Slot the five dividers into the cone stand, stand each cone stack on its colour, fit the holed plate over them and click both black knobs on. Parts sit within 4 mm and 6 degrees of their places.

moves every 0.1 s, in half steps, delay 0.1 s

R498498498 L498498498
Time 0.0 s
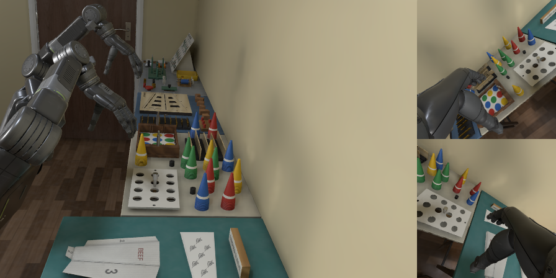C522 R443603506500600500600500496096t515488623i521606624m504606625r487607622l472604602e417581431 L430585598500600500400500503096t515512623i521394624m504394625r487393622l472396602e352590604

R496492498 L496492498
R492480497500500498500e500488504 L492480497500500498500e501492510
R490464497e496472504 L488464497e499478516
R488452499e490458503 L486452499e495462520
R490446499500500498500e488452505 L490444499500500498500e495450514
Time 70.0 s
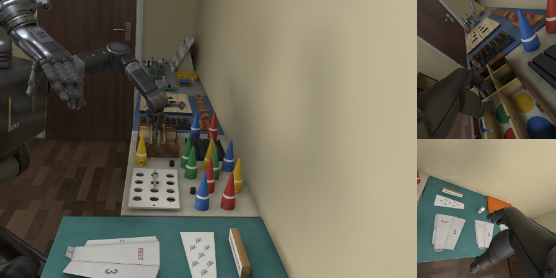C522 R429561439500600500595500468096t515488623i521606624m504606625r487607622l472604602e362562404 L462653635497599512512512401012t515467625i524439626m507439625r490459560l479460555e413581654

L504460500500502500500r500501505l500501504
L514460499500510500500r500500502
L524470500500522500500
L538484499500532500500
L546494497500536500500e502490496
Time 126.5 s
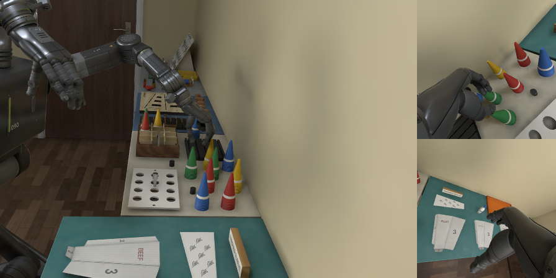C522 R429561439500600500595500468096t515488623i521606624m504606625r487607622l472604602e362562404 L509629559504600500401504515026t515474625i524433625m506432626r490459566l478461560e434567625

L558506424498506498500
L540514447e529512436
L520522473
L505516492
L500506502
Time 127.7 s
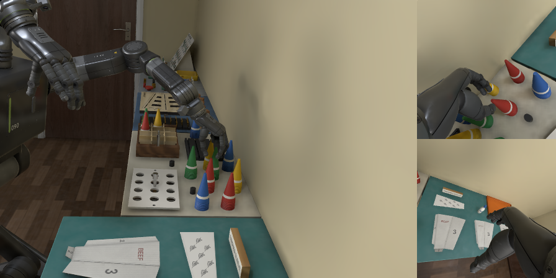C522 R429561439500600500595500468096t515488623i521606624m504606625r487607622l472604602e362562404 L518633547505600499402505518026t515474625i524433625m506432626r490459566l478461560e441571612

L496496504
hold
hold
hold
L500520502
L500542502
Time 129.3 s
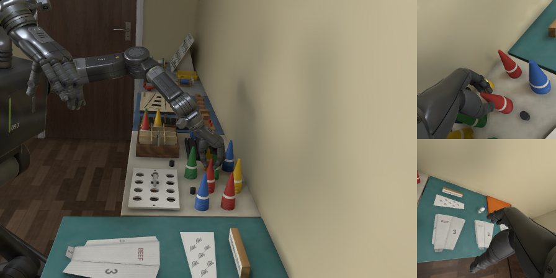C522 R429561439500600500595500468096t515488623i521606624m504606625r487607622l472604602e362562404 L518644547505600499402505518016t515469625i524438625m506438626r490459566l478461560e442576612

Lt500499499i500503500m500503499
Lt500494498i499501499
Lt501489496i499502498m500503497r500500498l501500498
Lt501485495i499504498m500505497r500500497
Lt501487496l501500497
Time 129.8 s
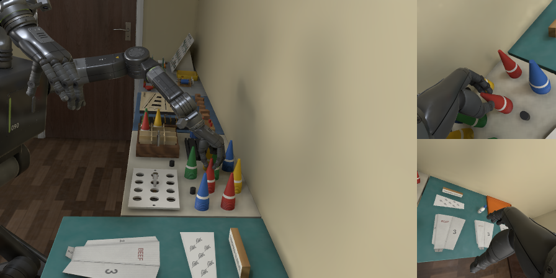C522 R429561439500600500595500468096t515488623i521606624m504606625r487607622l472604602e362562404 L518644547505600499402505518013t515467624i524439625m506439625r490459565l479461559e442576612

Lt501489497i499506499r500500497
Lr500500497l501500498
Ll500500498
Lr500500497l500500498
L498484502
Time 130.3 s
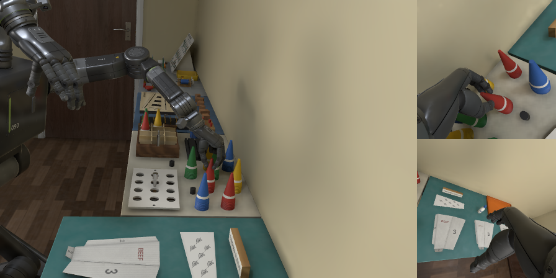C522 R429561439500600500595500468096t515488623i521606624m504606625r487607622l472604602e362562404 L518644547505600499402505518012t515466624i524439626m506439625r490460560l479461555e442576612

L498460502r500499497l500499498e496478498
L498428502e492464499
L498400502e490458501
L495386510i499506498r500499498l500499498e481454511
L490382523e479452517
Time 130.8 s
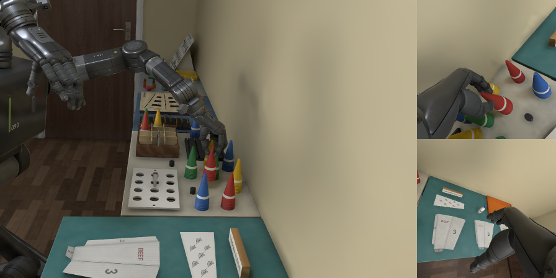C522 R429561439500600500595500468096t515488623i521606624m504606625r487607622l472604602e361562404 L517626548505600499402505518012t515466624i524439626m506439625r490459558l478459552e439568613

L480396549
L471416574r500499499l500499499
L461450597
L456478609e449500593
L456498613e443510594
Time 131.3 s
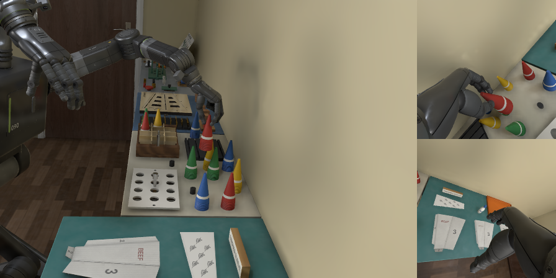C522 R429561439500600500595500468096t515488623i521606624m504606625r487607622l472604602e362562404 L510609566506600499402506518012t515467624i524439625m506439625r490457556l478458551e429562629

L456506615e439518592
L456510613
L454508611
L454510611
L456508611
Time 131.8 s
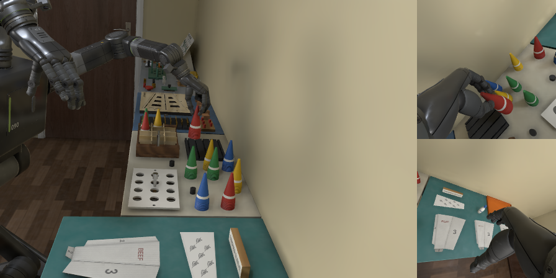C522 R429561439500600500595500468096t515488623i521606624m504606625r487607622l472604602e362562404 L499612594506600499402506518012t515467624i524439625m506439625r490457556l478458551e413570651

L456510611
L454510611
L454508611
L454508611
L456508611
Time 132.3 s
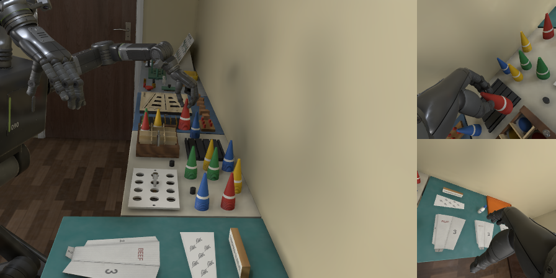C522 R429561439500600500595500468096t515488623i521606624m504606625r487607622l472604602e362562404 L489614619505600499402506518012t515467624i524439625m506439625r490457556l478458551e398580663

L456510611
L456510611
L454510611
L458514605e449546508
L463524592e460546503
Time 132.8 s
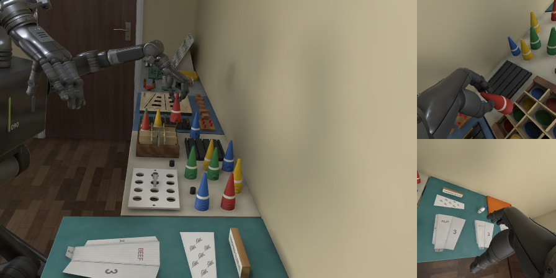C522 R429561439500600500595500468096t515488623i521606624m504606625r487607622l472604602e362562404 L477618649505600499402506518012t515467624i524439625m506439625r490457556l478458551e379595669

L473534566
L485540537
L493536514
hold
L500502498
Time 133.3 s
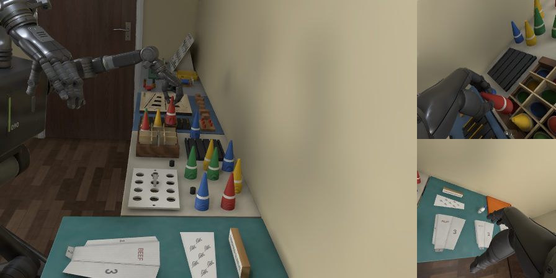C522 R429561440500600500595500468096t515488623i521606624m504606625r487607622l472604602e362562404 L473626659505600499402505518012t515467624i524439625m506439625r490457556l478458551e373601670

hold
hold
hold
L500498498
L502498494
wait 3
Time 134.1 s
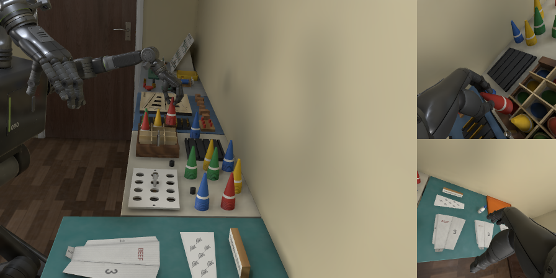C522 R429561439500600500595500468096t515488623i521606624m504606625r487607622l472604602e362562404 L474626658505600499402505518012t515467624i524439625m506439625r490457556l478458551e374601670

L498498498
L498500498
L498504498
L498506498
L498508498
L500508498
L500510498
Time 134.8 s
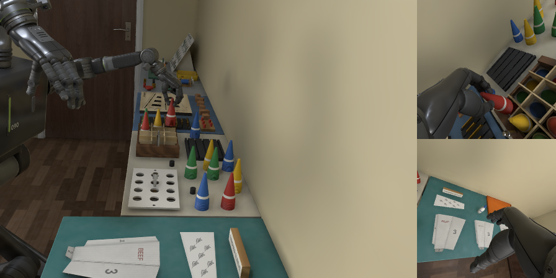C522 R429561439500600500595500468096t515488623i521606624m504606625r487607622l472604602e362562404 L473627658505600499402505518012t515467624i524439625m506439625r490457556l478458551e373601670

L500510498
hold
hold
hold
L490500493498500496500
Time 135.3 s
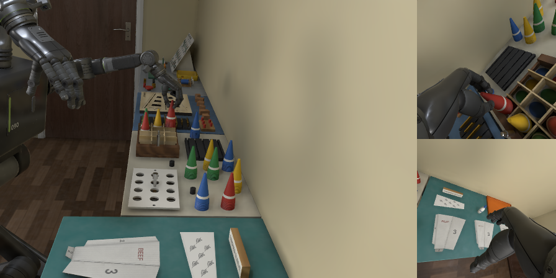C522 R429561439500600500595500468096t515488623i521606624m504606625r487607622l472604602e362562404 L473629658505600499402505518012t515467624i524439625m506439625r490457556l478458551e373602670

L483504489499500492500
L485510491
L494514496
L500528498
L502536498
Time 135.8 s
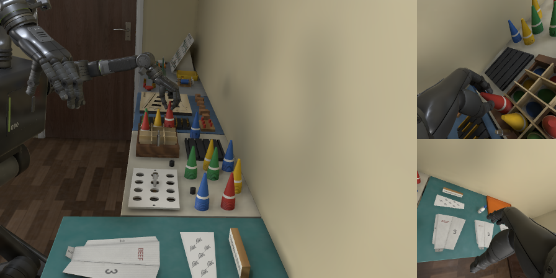C522 R429561439500600500595500468096t515488623i521606624m504606625r487607622l472604602e362562404 L471632657509600498402509518012t515467624i524439625m506439625r490457556l478458551e369605670

L502536500
L504530504e500510498
L504520504e502510498
L502512502t500492498i499505498m500504499e498502500
Lt500497499i500502499m500501499e502500500
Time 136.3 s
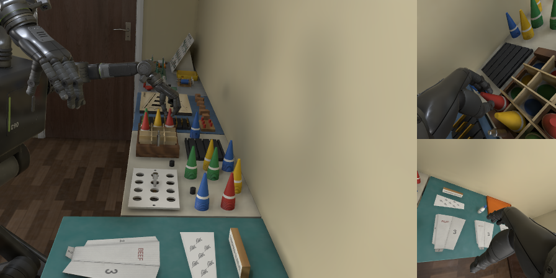C522 R429561439500600500595500468096t515488623i521606624m504606625r487607622l472604602e362562404 L472640658509600498402509518012t515467624i524439625m506439625r490457556l478458551e368606669

Lt500501500i500499500m500499500
Lt500501500i500498500m500498500
Lt500502500i500498500m500498500
Lt500502500i500497500m500497500
L500498498t500505500i500495500m500495500r500501502l500501501
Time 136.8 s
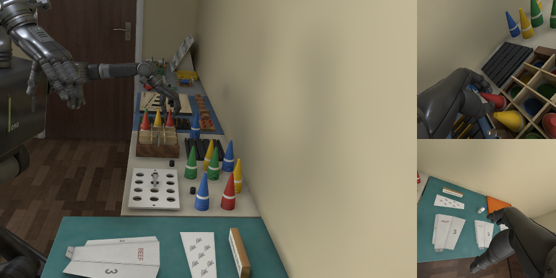C522 R429561439500600500595500468096t515488623i521606624m504606625r487607622l472604602e362562404 L472640658508600498402509518017t515469625i524437625m506437625r490457556l478458551e368606669

Lm500496500r500503503l501503503
Lr500502506l501502505
Lr500501504l501501503
L500496500r500500503l500499504
L500480500r500500502l500501504
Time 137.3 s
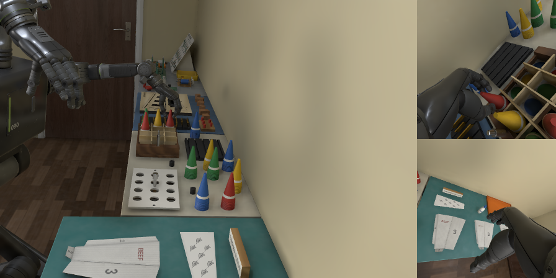C522 R429561439500600500595500468096t515488623i521606624m504606625r487607622l472604602e362562404 L472640658509600498402509518026t515473625i524432625m507433625r490460561l478460555e368606669

L502460500r500500502
L508440501r500500502l501501503
L520436505r500500502
L541444513500500502500r500500502
L561464520r500500502
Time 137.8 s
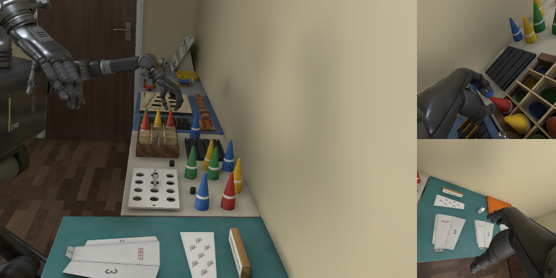C522 R429561439500600500595500468096t515488623i521606624m504606625r487607622l472604602e362562404 L473631658509600498402509518026t515473625i524432625m507433625r490460564l479461560e371603670

L578492528502500504500
L586514532
L586524532
L580526530502500500500
L563524523
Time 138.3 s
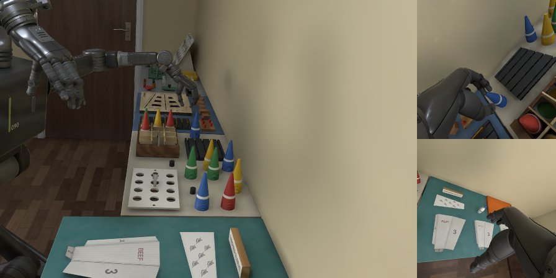C522 R429561439500600500595500468096t515488623i521606624m504606625r487607622l472604602e362562404 L494630666506600498402506518026t515473625i524432625m507433625r490460566l479461560e393587666

L545516515502498500500
L524508508
L508500503500500500500
L498498500
hold
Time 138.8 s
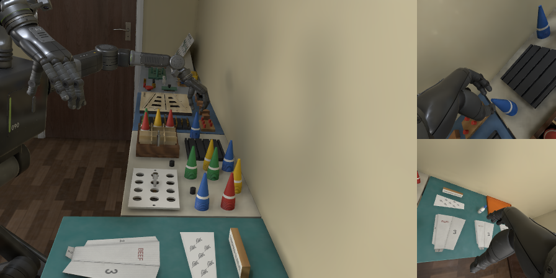C522 R429561439500600500595500468096t515488623i521606624m504606625r487607622l472604602e362562404 L502633669505600499402505518026t515473625i524432625m507433625r490460566l479461560e400584662

hold
hold
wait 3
L496518498
L496540498
L498552500
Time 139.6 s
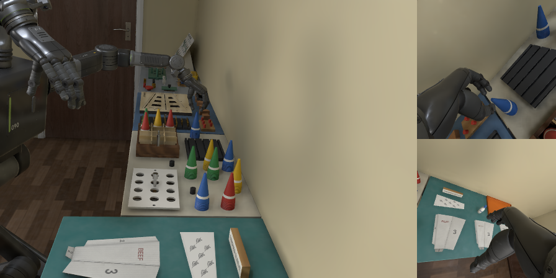C522 R429561439500600500595500468096t515488623i521606624m504606625r487607622l472604602e362562404 L501636669505600499402505518026t515473625i524432625m507433625r490460566l479461560e400586663

L500544500
L500526498
hold
L498498498
Lt500497500i499503500m500503500
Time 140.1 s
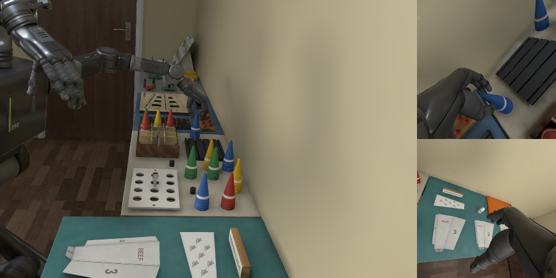C522 R429561439500600500595500468096t515488623i521606624m504606625r487607622l472604602e362562404 L502644669505600499402505518026t515473625i524432625m507433625r490460566l479461560e400587662

Lt500494500i499505500m500505500
Lm500505500
Lt500495500i500505500m500505500
Lt500495500i500505500m500505500
Lt500500499i500505500m500503500
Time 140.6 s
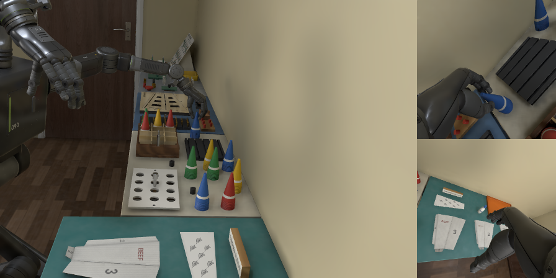C522 R429561439500600500595500468096t515488623i521606624m504606625r487607622l472604602e362562404 L502644669505600499402505518015t515468625i523438625m507438626r490460566l479461560e400587663

Lt500497499i500501500m500501499
Lt501492497i500502499m500503498r500500499l500500498
Lt501486496i499503498m499504498r500500497l500500497
Li499505498m499505498l501500497
Lr500500497l501500497
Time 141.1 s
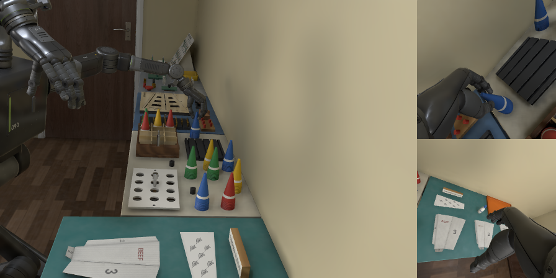C522 R429561439500600500595500468096t515488623i521606624m504606625r487607622l472604602e362562404 L502644669505600499402505518012t515466624i524439625m506439625r490460564l479461558e400587663

Lr500500497
Ll500500497
Lr500500497
hold
Lr499500497l500499498
L498484498
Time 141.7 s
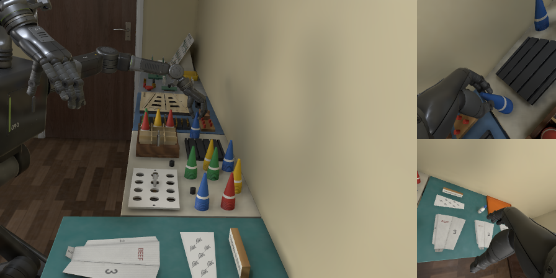C522 R429561439500600500595500468096t515488623i521606624m504606625r487607622l472604602e362562404 L502644669505600499402505518012t515466624i524439625m506439625r491460559l479461554e400587662

L498460498
L498430498t501490497i499506498r500499499l500499499
L494404496
L485390489e486474501
L471388480r500499499l500499499
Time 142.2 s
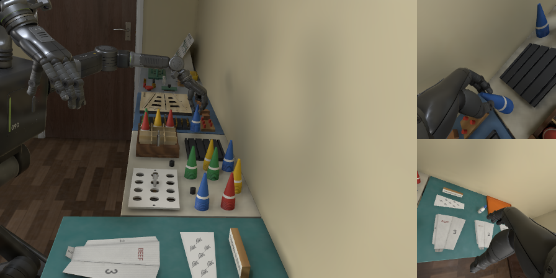C522 R429561439500600500595500468096t515488623i521606624m504606625r487607622l472604602e362562404 L501630669505600499402505518012t515466624i524439625m506440625r490460557l478459552e398584663

L454398469
L435412457
L420430448r500498499
L410448441
L404466437
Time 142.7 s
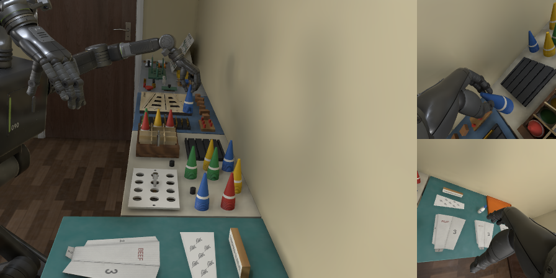C522 R429561439500600500595500468096t515488623i521606624m504606625r487607622l472604602e362562404 L487608660506600499402506518012t515466624i524439625m506440625r490458556l478458551e387588668

L400480435
L404504437
L416534444
L433562453e448568500
L458578469e456560497
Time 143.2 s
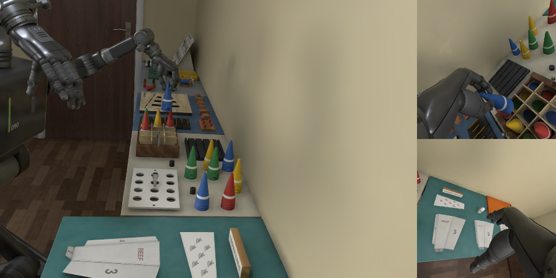C522 R429561439500600500595500468096t515488623i521606624m504606625r487607622l472604602e362562404 L467608647506600499402506517012t515466624i524439625m506440625r490457556l478458551e376600670

L479578482e464546495
L492568493
L498546498
hold
hold
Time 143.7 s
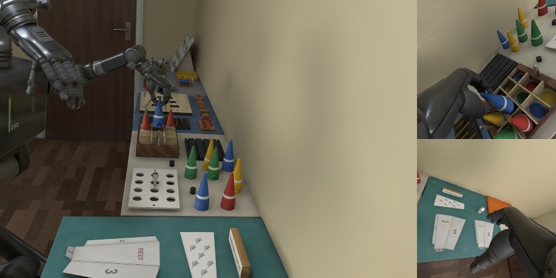C522 R429561439500600500595500468096t515488623i521606624m504606625r487607622l472604602e362562404 L461625643505600499402505518012t515466624i524439625m506440625r490457556l478458551e367610669

L500498498
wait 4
L502498498
hold
hold
hold
L502502502
